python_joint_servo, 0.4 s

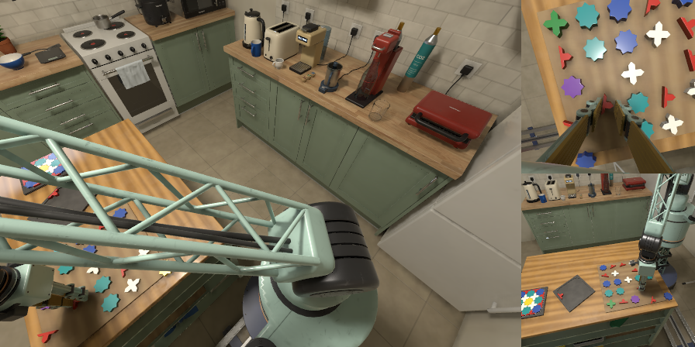R joints -51 51 110 0 19 71, 492 564 39, 0 0 -100, -35 -94 0, 33. Torso joints 262. Base. Camera 33 160 821, 43 -40 -81, -68 -73 0
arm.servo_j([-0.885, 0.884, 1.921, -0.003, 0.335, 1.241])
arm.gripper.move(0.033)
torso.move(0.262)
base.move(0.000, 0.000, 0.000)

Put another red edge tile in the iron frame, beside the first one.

arm.servo_j([-0.885, 0.874, 1.923, -0.003, 0.343, 1.241])
arm.gripper.move(0.016)
